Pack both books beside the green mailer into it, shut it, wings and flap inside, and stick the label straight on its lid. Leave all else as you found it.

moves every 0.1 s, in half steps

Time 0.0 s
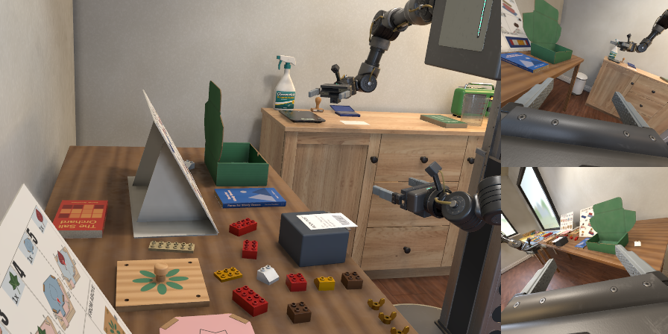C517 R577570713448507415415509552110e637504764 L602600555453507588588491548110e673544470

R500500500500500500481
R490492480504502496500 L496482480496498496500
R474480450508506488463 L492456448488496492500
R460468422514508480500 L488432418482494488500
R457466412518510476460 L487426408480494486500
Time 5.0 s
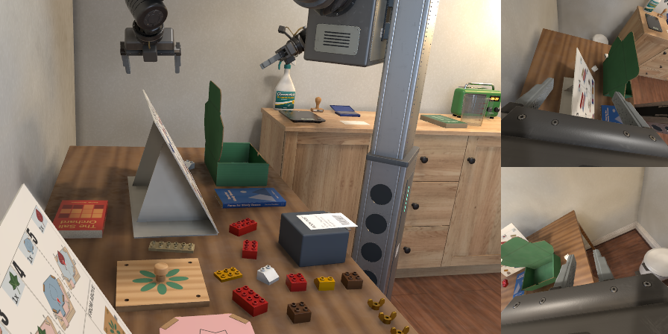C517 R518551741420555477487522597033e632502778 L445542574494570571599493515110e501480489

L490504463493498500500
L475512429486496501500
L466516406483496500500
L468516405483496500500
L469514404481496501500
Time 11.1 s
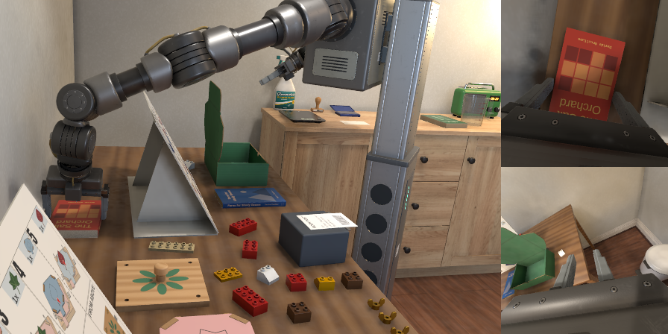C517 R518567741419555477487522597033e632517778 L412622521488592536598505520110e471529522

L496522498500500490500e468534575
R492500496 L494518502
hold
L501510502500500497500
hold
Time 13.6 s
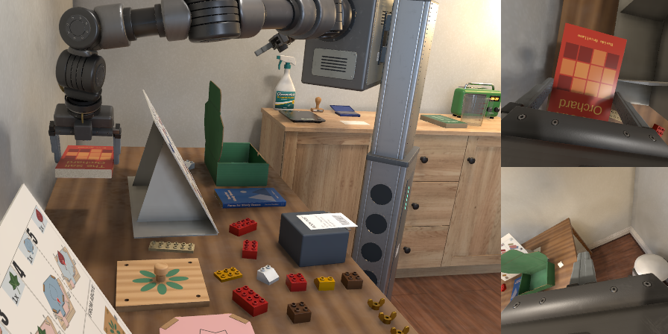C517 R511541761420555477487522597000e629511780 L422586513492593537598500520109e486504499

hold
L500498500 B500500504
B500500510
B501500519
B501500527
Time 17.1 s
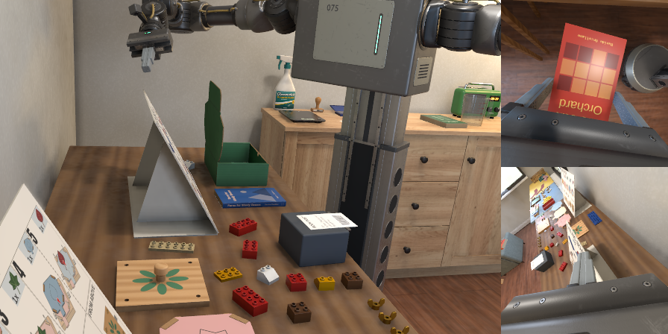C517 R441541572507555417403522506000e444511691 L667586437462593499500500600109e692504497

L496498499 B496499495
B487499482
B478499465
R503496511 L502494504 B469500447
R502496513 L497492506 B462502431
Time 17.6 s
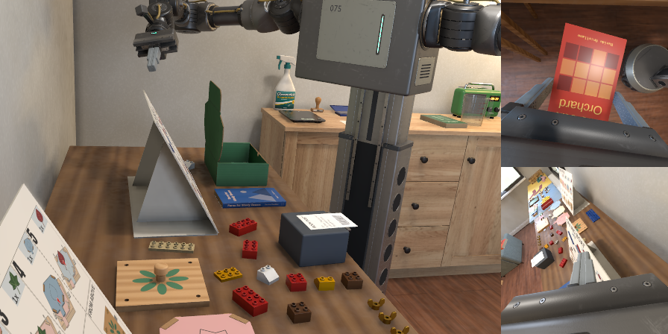C517 R443541585503555416403522510000e452511704 L663586439462593501504500600109e691504499

L493494502 B454503420
R498498506 B449504415
R502498504 L502498501 B445505412
B442506408
R504498500500502500500 L502500501 B439507407
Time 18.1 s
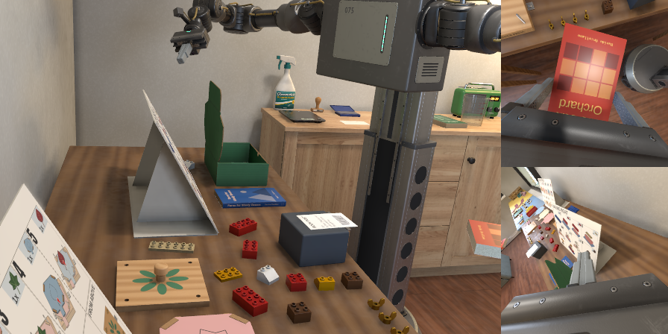C517 R456542646481555419409522536000e497510758 L627586446464593511531500595109e671504495

B440507410
B441507414
B444507420
B449506429
L503500496 B455505440
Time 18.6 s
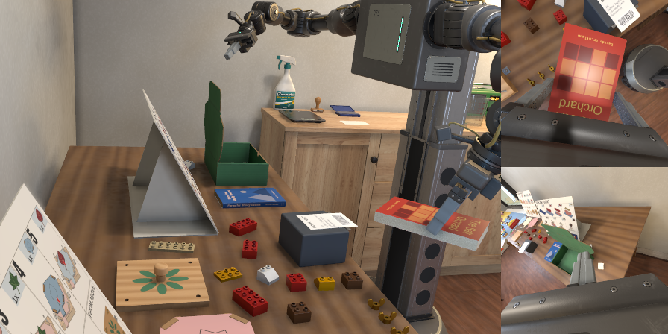C517 R489541706457554428424522562000e561510801 L594585465469593521557501582109e650504498

L501500496 B461504450
R498500496 B469504461
R496502496 L500500498 B478503473
R494502496500498500500 B487503487
R494502494 L504502496
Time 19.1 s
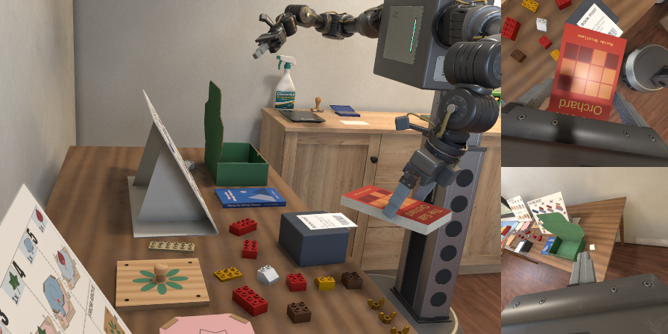C517 R511541729448554434433522571000e594510814 L583585476472593525568501574109e643504502

hold
hold
L498498502
hold
hold
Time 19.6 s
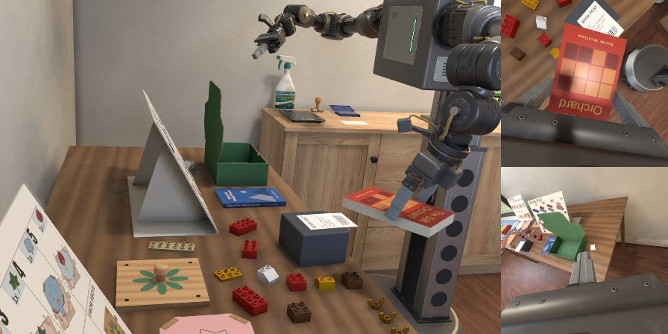C517 R510541728449555434432522570000e593511813 L584586475472593525568500574109e643504502

hold
hold
hold
hold
hold
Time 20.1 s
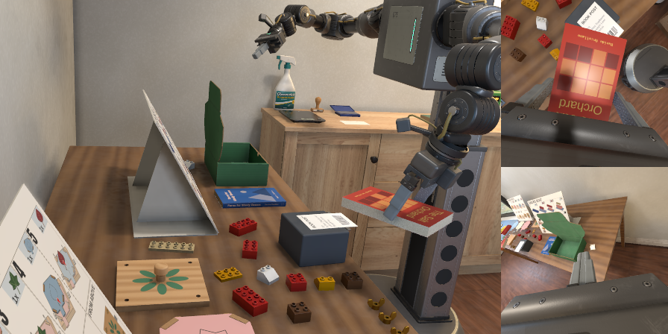C517 R510541728449555434433522571000e594511813 L583586475472593525568500574109e643504502

R498524468504504494500 L482500540500504500500 B500500500
R494550432510508486500 L462504578500508500500
R492566406512508482500 L448508606500512500500
R490568408514510482500 L446506606500512500500
R492568408514510480500 L448506608502512500500
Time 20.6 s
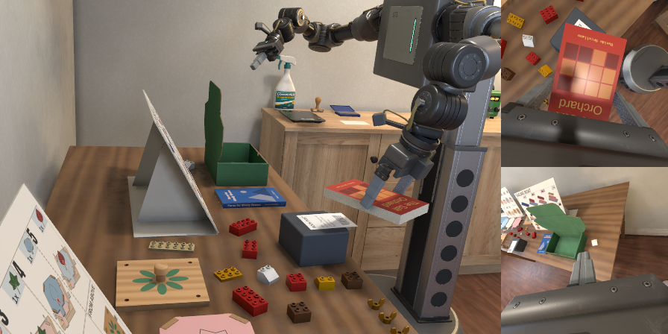C517 R508552714451564440439524575000e578525803 L575587492474593526572500569109e645504502

R494564408516512478500 L450504608502512502500
R494564408516512476500e394510400 L450506606502512502500
R494564408518514476500e398482402 L450506606500512500500
R494566410518514476500e404462400 L448506606500512500500
R494564410518514476500e408454390 L448506606500512500500
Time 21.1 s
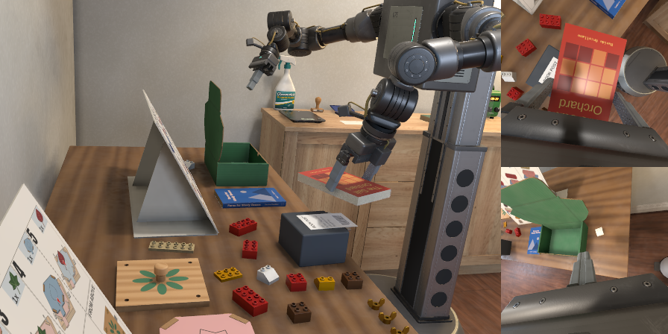C517 R507566694458578453450524583000e553527779 L564589515476593529578501563109e638507503

R494566412518512476500e418454388 L448506606502512500500
R494564412516512478500e430462384 L450506606502514500500
R494564412512510482500e446480382 L450504606502512500500
R494566410510508486500 L450506608500512502500
R494566408510506486500 L448504608500512502500
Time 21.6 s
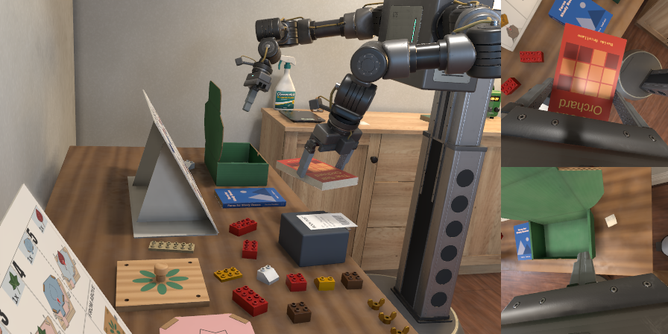C517 R505582673469589467463521590000e537520752 L552591540480593531584500555109e622511506

R496560416508506488500 L448506606500512500500e414510532
R498540442 L448506606500512500500
R500518476502502498500 L450506606500512500500
L452504606500512500500
L450502610500512500500
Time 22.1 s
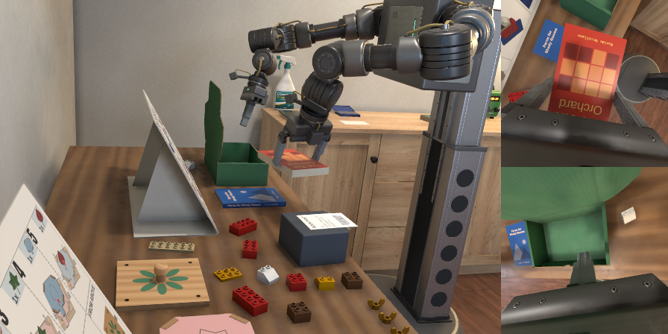C517 R504592659475593472467518593000e535524737 L538593568483593533589500545109e602514516

L450504606500512502500
L448506604502512502500
L450508602502512500500
L448506606500512500500
L450506608500512500500
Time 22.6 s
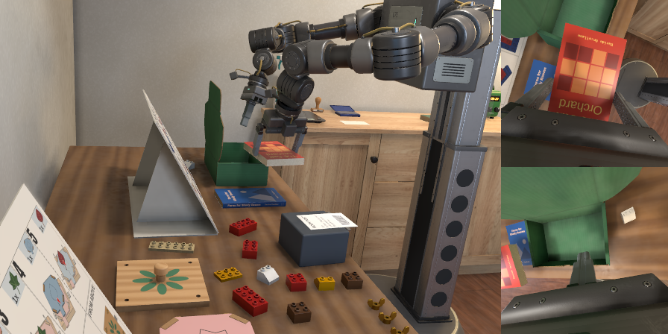C517 R504592658474593472467518592000e535524737 L526595593487593535593500536109e582518532

L450504606500510502500
L450508604500510502500
L450510602500512502500
L450516604500510500500
L452520602500508500500
